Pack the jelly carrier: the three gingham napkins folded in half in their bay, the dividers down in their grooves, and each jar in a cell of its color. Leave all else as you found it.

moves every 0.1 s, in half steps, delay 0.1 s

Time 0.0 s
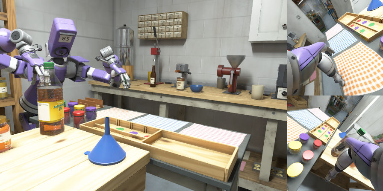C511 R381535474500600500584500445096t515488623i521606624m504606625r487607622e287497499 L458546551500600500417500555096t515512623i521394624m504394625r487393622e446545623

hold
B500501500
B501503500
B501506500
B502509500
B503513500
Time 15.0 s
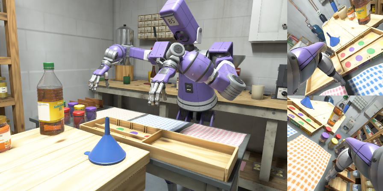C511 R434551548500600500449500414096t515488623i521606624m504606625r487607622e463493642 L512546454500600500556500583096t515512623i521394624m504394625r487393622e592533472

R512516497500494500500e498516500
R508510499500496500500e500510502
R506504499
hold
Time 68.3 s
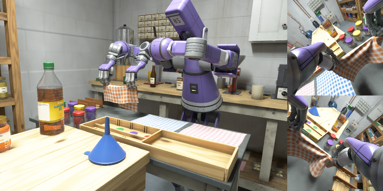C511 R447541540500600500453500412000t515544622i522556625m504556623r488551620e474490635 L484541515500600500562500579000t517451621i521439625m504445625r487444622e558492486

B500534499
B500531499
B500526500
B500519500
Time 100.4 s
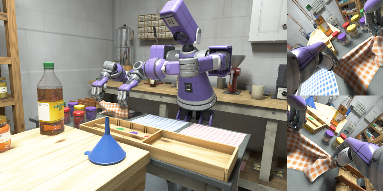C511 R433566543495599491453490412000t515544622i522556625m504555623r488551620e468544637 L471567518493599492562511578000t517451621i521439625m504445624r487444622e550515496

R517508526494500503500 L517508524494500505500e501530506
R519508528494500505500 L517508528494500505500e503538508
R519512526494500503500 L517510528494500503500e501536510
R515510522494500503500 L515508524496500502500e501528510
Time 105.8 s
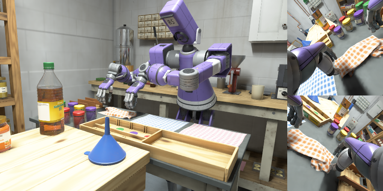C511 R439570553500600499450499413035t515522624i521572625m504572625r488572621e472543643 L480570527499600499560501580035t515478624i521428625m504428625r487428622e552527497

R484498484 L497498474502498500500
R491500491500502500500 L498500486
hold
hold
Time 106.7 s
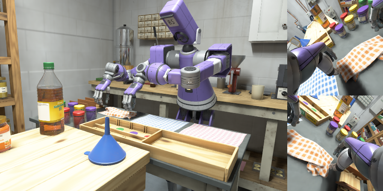C511 R437572550503600505449506414035t515522624i521572625m504572625r488572621e467540639 L477572523504600505559494581035t515478624i521428625m504428625r487428622e552526497

R499528488515500490500 L484528498515500490500
R499526492513500492500e483492476 L490524499513500490500
R500524498509500495500 L496524498
R500522500 L498522498504500498500
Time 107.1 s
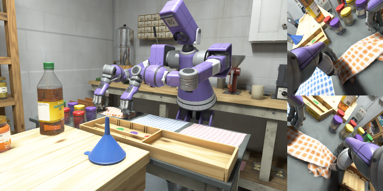C511 R437578549509598515450517415035t515522624i521572625m504572625r488572621e463538633 L475578523510599514558483580035t515478624i521428625m504428625r487428622e551529499

R500520500 L500520500
R500518500 L500518500
R500514500 L500516500
R500510500 L500510500
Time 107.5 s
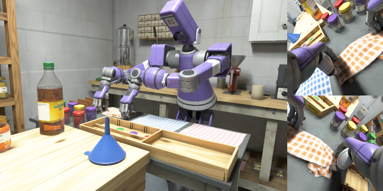C511 R437582549509598515450518415035t515522624i521572625m504572625r488572621e464540633 L475582523510598514558482579035t515478624i521428625m504428625r487428622e552531500

R500506500 L500504500
hold
hold
R498502496 L498502496
R495502493 L495502493m501500500
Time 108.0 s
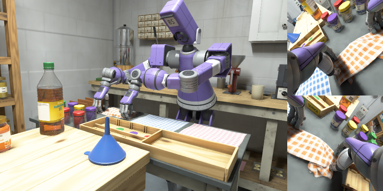C511 R437582549509598515450517415035t515522624i521572625m504572625r488572621e464540633 L475582523510598514558483579034t515478624i521428625m504429625r487428622e552531500

R491502489 L492502487
R488500485 L490502483
R488500483 L490502483i500498501m500499500
R488500483 L490502483m500498500
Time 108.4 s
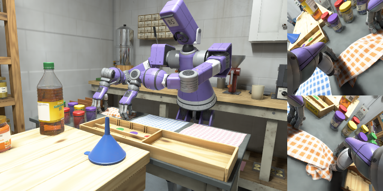C511 R435582546509598515450518415034t515522624i521570625m504571625r488572621e463541630 L474582520510598514558483579033t515478624i521430625m505429625r487428622e551530500

R488502485 L490500483i500497501
R486502485 L490502483i500495501
R486500483i500503501 L490502483e498490498
R486500483 L490502483i500495501m499500500
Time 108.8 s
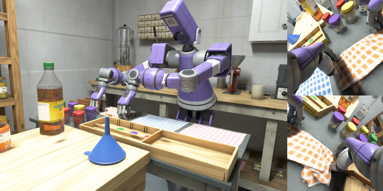C511 R433582543509598515450518415034t515522624i521570625m504572625r488572621e462543626 L472582517510598514558482579033t515478624i521431625m505428625r487428622e551529500

R488502483 L490502481i500494501
R488502485 L490502483m500501500
R486502485i501504500 L490502483i500493501
R486502483i501504500 L490502483i501493501
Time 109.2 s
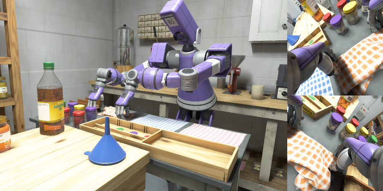C511 R430582540509598515450518415034t515522624i521570626m504572625r488572621e462544622 L470582514510598514558482579033t515478624i521431625m504428625r487428622e550528500

R486502483i500505500 L490502481i501492501
R488500483 L490502481
R488502485 L490502481
R488502485 L490502483i500493501
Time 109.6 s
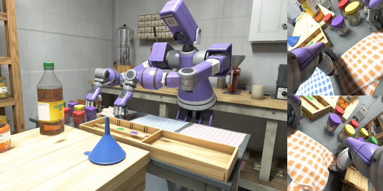C511 R428582537509598515450518415035t515522624i521573625m504572625r488572621e461545618 L468582510510598514558483579034t515478624i522429625m504429625r487428622e550528500

R488502487 L492504485
R491502491 L495504489i499494500
L497504492
Ri500503501
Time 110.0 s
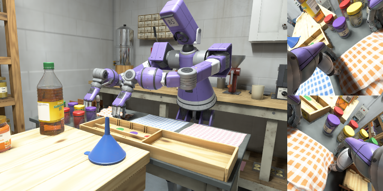C511 R426582535509598515450518415035t515522624i521572625m504572625r488572621e461545615 L466582508510598514558483579035t515478624i521428625m504429625r487428622e549527501

Li500496501
Ri500503501
Li500497501
R500498500496500502500 L500498500498500502500
R500486502493500505500 L502488502493500505500i500497500
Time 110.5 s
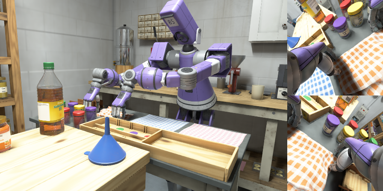C511 R426582534509599515450517415035t515522624i521572626m504572625r488572621e461545616 L466582508510599514558483579035t515478624i521427626m504429625r487428622e550527500

R503476506487500508500 L503476506489500507500i500499500
R505470507485500508500i500498500 L505470509487500510500i500503499
R505476506489500507500i500497499 L505474507489500509500i500504500
R502486502
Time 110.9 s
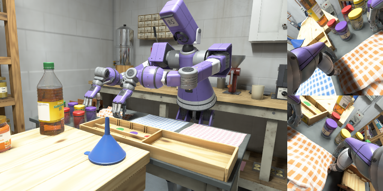C511 R426577535504600506450507414036t515522624i521574626m504572625r488572621e462544622 L467577509504600506559493580036t515478624i521426626m504429625r487428622e551526498

R500496500498500500500 Li500502500
L500502500500500500500
hold
L500500500
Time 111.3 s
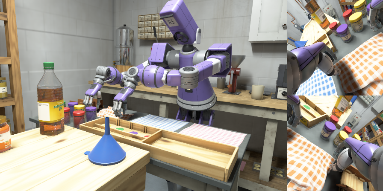C511 R426576535503600505449505414035t515522624i521572625m504572625r488572621e462544622 L467576509503600505559495580034t515478624i521429626m504429625r487428622e551526498

R500502500 L502502498
R500508502498500502500 L504506500498500500500
R502514504496500502500 L508514501496498502500
R503518506494502503500 L510518501494498503500e506504495
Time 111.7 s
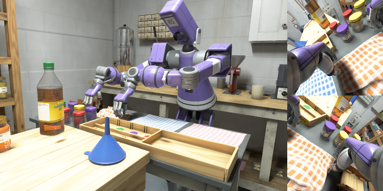C511 R426577535502600504449504414035t515522624i521572625m504572625r488572621e462544624 L467577509502600504559496580034t515478624i521429625m504429625r487428622e552527498

R503520506496502502500 L510520501496498502500
R502520504496502502500 L504518502496498502500
R500516500 L502516500
R500514500 L500516500
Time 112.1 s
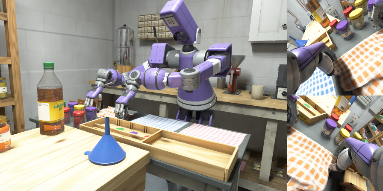C511 R427581536501600501448501414035t515522624i521572625m504572625r488572621e464546626 L469581509500600501558499582034t515478624i521429625m504429625r487428622e553528497

R500512500 L500514500
R500510500 L500510500
hold
hold
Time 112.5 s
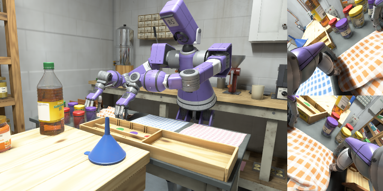C511 R427583536500600500448501414035t515522624i521572625m504571625r488572621e465546626 L469583509500600500558500582034t515478624i521429625m504429625r487428622e553529498

Rt500502500i500499500m500498500r500498500 L500504502t500498500i500502500m500502500r500503500
R500504502t500505500i500496500m500495500r500495500 Lt500495500i500505500m500504500r500505500
L502504504t500495500r500505500
R502504504t500506500i500496500m500495500r500495500 Lt500495500i500505500m500504500r500506500
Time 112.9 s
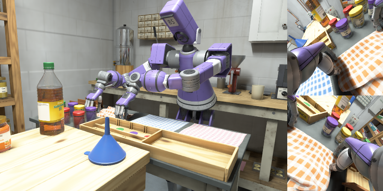C511 R427583536500600500448501414031t515523625i521569625m504569625r488568621e465546626 L469583509500600500558500582029t515475624i521430626m504432625r487432622e553529498

Rt500506500i500496500m500495500r500495500 L502504504t500495500i500501500m500504501r500506500
R500504502t500506500i500496500m500495500r500495500 L502504504t500495500m500504500r500506500
R500504502t500507499i500496500m500495500r500495500 L502506504t500496500m500505500r500506500
Rt500508499i500496500m500495500r500495500 L502506504t500496500m500506500r500506500
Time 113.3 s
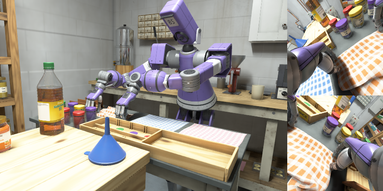C511 R427583537501600501448501415022t515526625i521564625m504563625r488562621e465546627 L469583509500600500558500582022t515469625i521428626m504436625r487439622e553529498

R500504500i500496500m500495500r500495500 Lt500496500r500506500
R500504500t500502499i500496500m500494499r500495500 L502506504t500495500m500505500r500506500
R502504502i500496500m500494499r500495500 L503506506t500495500m500506500r500506500
Ri500496500m500495500r500495500 Lt500495500r500506500
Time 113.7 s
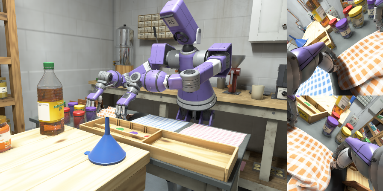C511 R427583537500600500448501415014t515530624i521560625m504557625r488556622e465546627 L469583509500600500558500582014t515464625i521427626m504443626r487446622e553530498

R502504504i500495500m500496500r500495500 L503506506t500495500i500504499m500505500r500506500
Ri500494499m500495500r500495500 Lt500495500m500506500r500505499
R502504504i500493500m500495500r500495500 L503506506t500495499i500504499
R502504504i500498499m500495500r500495500 Lt500493500i500502500m500506500
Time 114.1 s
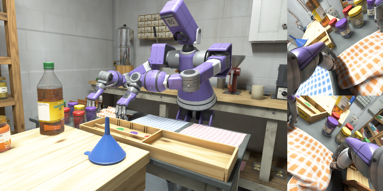C511 R428583537500600500448500415010t515529624i521557626m504552625r488550622e465546628 L470583510500600500558500582005t515459625i521430625m504448626r487453621e553530498

R502504504m500495500 L505506506m500501499
Rt500505499i499495498m500499499 Lt500496500i500499500
R502504504t500502501i500495500m500498500 L505506506t500496498i500505499m500506498r500495500
R502504504t500505501i500494500 L503506506t500492497i500507499m500509498
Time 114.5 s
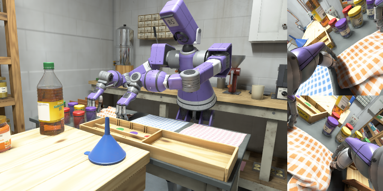C511 R428583538500600500448500415005t515532624i521557626m504548625r488547622e465546628 L470583510500600500558500582001t515454625i521430625m504447626r487452621e553530498

R503504506t500504500i500499499 Lt501489496i500509499
Rt500507500m500499500 L503506506i500506499m501508497
Rt500507500 Lt500493497
R502504504 L503504506
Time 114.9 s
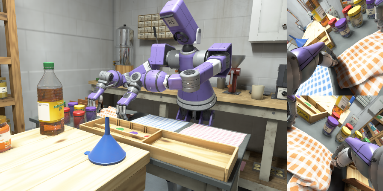C511 R428583538500600500448500415000t515538625i521557626m504547625r488547622e465545629 L470583511500600500558500582000t517448623i521437625m504452626r487448621e553530498

R502504504t500506500 L503504506t499494498i500504499r500502500
R502504504t500507500 Lm500504498
L502504504
R502504502 L502504504
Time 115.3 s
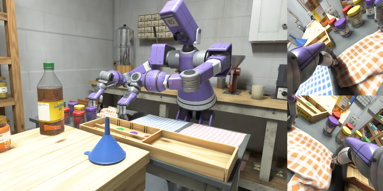C511 R429583539500600500448500414000t515542626i521556625m504548626r488547622e465545629 L471583511500600500558500582000t517448623i521437625m504453625r487450621e553530498

Rt500507497i500495499m500497498
Rt501512496i500492498m501496498
Rt501514495i499492498
R498504500
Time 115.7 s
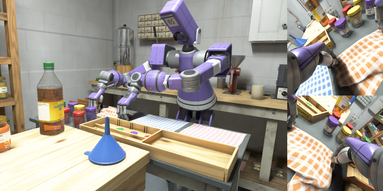C511 R429583539500600501448501414000t515544625i521553625m504547625r488547622e465545629 L471583511500600500558500582000t517448623i521437625m504453625r487450621e553530498

Ri499494498
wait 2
R498494500 L502494502
R500484502 L502484504
R500476502 L502476504
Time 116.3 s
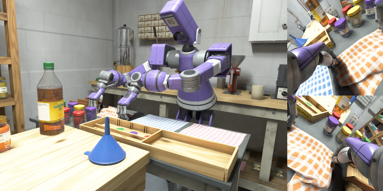C511 R429582539501600501448501414000t515545625i521554625m505547626r488547622e465544630 L471582512500600501558499582000t517448623i521437625m504453625r487450621e553530497

R500476502m500496498 L502476502
R500482500 L502484502
L500494500t499497498i500503499m500499499r500499500
Rt500502498i500498499m500503499r500504500 Lt499505500i500499500m500497499
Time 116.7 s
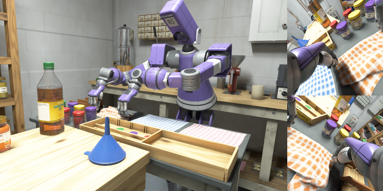C511 R429578540500600501448501414000t515545625i521554626m504547626r488547622e464543630 L471578512500600501558499582000t517448623i521437625m504453625r487450621e553528497

hold
Rt500503498i500497499m500502499
Rt500501500i500499500m500503501r500504501 Lt498506501i500499500m500496501r500497501
Rt499487502i500512502m499515503r499511501 L500500502t498520504i500491501m500488503r499485503
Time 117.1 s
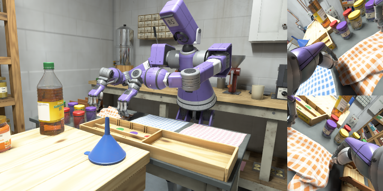C511 R429578540500600501448501414000t516544624i521554626m504549625r488551622e464543630 L471578512500600501558499582000t517450622i521436625m504452624r487449621e553528497

R500500502t499470501i501521501m499533503r499529501 Lt498536503i500481501m499469503r499473502
Rt500464500i500530500m500534500r500531500 L502498502t499539501i500478500m500467501r500472500
R502500502i500524498m500523498 L502498502t500528499i500485500r502482498
R502500502m501511498r501512499 Lm500486499r501488498
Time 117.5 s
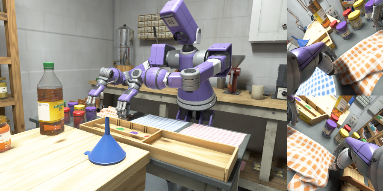C511 R429578540500600501448501414057t515511625i522582626m504584626r487582623e464543630 L472578513500600501558499582057t515489625i521414625m504419626r487420623e553528497

R502498504r500506499 L500500502r501492499
hold
L502500504r500497500
R500500502
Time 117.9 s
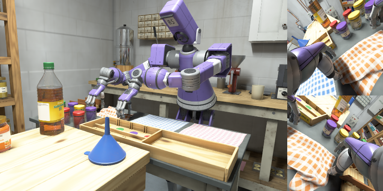C511 R429578540500600501448501414067t515506625i521587625m504588626r487588622e464543631 L472578513500600501558499582067t515494624i521413626m504412626r488412622e553528497

L502500502
R502500502
R502500502 L502498502
R502498502
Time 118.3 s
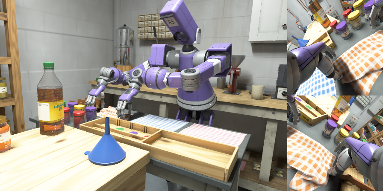C511 R429578541500600501448501414067t515506625i521587625m504588626r487588622e465542631 L472578513500600501558499582067t515494624i521413626m504412626r488412622e553528497

R502498502 L500498502
L500500502
R500500502 Le500492498
L502500502
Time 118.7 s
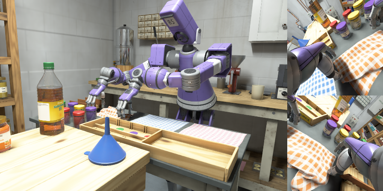C511 R430578541500600501448501414067t515506625i521587625m504588626r487588622e465542632 L472578514500600501558499582067t515494624i521413626m504412626r488412622e553528497

hold
hold
hold
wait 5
R511488505494498505500 L499488510494504505500
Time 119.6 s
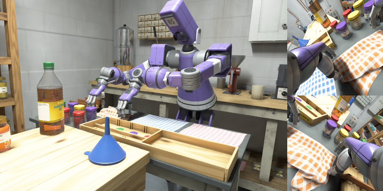C511 R430578541500600501448501414067t515506625i521587625m504588626r487588622e465542632 L472578514500600501558499582067t515494624i521413626m504412626r488412622e553527497

R523476509487494508500 L499476522489508509500
R536470516479490510500 L500468536481512514500
R542472519475486513500 L503470542478514519500
R543482521471486513500 L503480544476514521500e495508509
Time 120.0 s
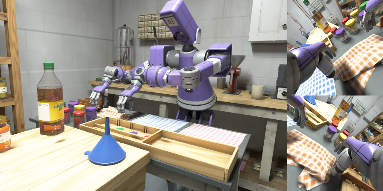C511 R436572543494599487454486412067t515506625i521587625m504588626r487588622e470542641 L472572520491599489563514576067t515494624i521413626m504412626r488412622e552526497

R540494520471486513500 L503494542476514521500e498526514
R537508520471486513500 L503510542476514521500e500542518
R532516518473486513500 L504516538476514523500e504546518
R526520517477488509500 L505520530482510518500e508542515
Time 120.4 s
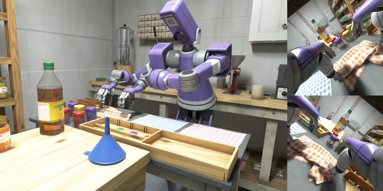C511 R443572547487593466466464413067t515506625i521587625m504588626r487588622e485550652 L472572527474593475566536565067t515494624i521413626m504412626r488412622e552533500

R516516512483492506500 L502516520487506514500e507530511
R507512505 L501512510493504507500e505518507
hold
R500502500500500500500
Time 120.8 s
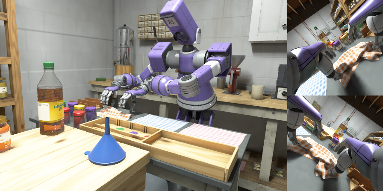C511 R445574548485590459470456415067t515506625i521587625m504588626r487588622e491550655 L472574530467590470566544561067t515494624i521413626m504412626r488412622e553537502

hold
hold
R500504500 L500504500
R500508498 L500508500e506516503
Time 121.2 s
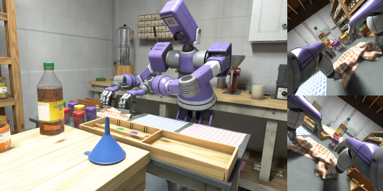C511 R445575548485590459470456415067t515506625i521587625m504588626r487588622e491550655 L472575530468590470566544561067t515494624i521413626m504412626r488412622e553537502

R500512498 L500512500e509524507
R500512500 L500514500e511526507
R500514500 L500514500e509522507
R500514500 L500516500e511522507
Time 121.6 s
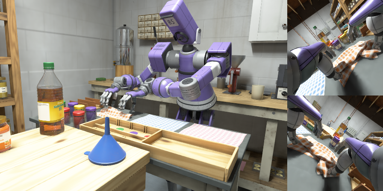C511 R445577548485590459470456415067t515506625i521587625m504588626r487588622e491551655 L472577530468590470566544561067t515494624i521413626m504412626r488412622e555542503

R500512500 L500512498e509520507
R500508500 L500510500e509518505
R500506500 Le506512503
hold
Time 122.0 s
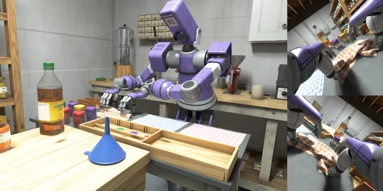C511 R445578548485590459470456415066t515507625i521587625m504588626r487588622e491551655 L472579530468590470566544561065t515493624i521413626m504412626r488412622e557545504

R498506498 Lt500501500
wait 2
R498506500t500499499 L502504500t500502500
R496506502 L506504501e508516503
R492506503t500498499 L510504503e513522505
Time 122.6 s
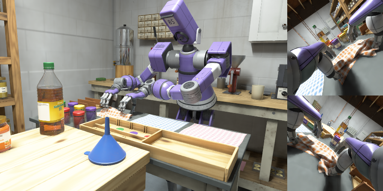C511 R445579548485590459470457415066t516507624i521587625m504588626r487588622e491551655 L473579530468590470566544561064t516492624i521413626m504412626r488412622e557546505

R493504505t499498500 L515504506t499504500e515522506
R491504507 L517502508e515520504
R491504507t497497500 L517502508t498506500e515520506
R491502507t496496500 L517504506t498506500e515520504
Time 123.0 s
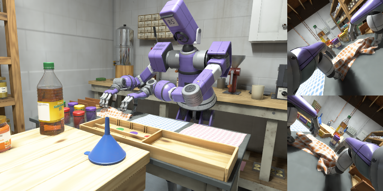C511 R444579549486590459470456415064t518508624i521587625m504588626r487588622e491550655 L476579531467590470566544561063t516491625i521413626m504412626r488412622e560551506

R491502507t494495500 L517504508t498506500e515520506
R491504507 L517504508t498507500e515520506
R491504509t494495500 L517504508e515520506
R489504509 L517504508t498509499e515520508
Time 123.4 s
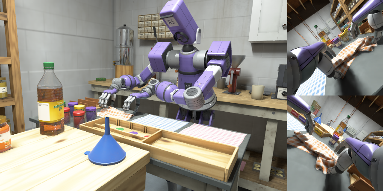C511 R442579550486590459470456415065t517508624i521587625m504588626r487588622e491549656 L479579533467590470566544561063t516491625i521413626m504412626r488412622e563554507

R489504509t494494500 L517504508e515520508
R489504507 L517504508t498510499e515520508
R491504507 L517506508t498509499e515520508
R491504509t494493499 L517504508e515518508
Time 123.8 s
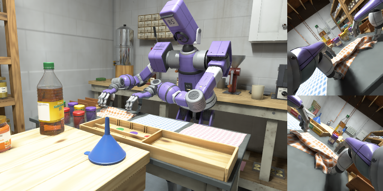C511 R441579552486590459469456415065t516508625i521587625m504588626r487588622e490547657 L482579534467590470566544561065t515493625i521413626m504412626r488412622e565558509

R489504509t494493499 L519504508e517520510
R491506509 L519504508e517520510
R491506509 L517506508t498509499e517518510
R491506509t494493499 L517506508e517518512
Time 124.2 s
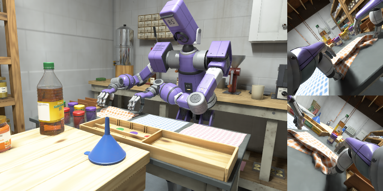C511 R439579553486590459469456416065t515507625i521587625m504588626r487588622e490546658 L485579536467590470566544561066t515494624i521413626m504412626r488412622e569562511

R489504507 L517506508e517518512
R491504507t494492499 L515506506
R493506505 L511506505
hold
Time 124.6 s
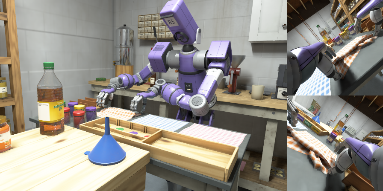C511 R438579554486590459469456416066t514506625i521587625m504588626r487588622e489545658 L488579537467590470566544561066t515493624i521413626m504412626r488412622e571564512

Rt495493498
Rt495492498
Lt498510499
R498504502
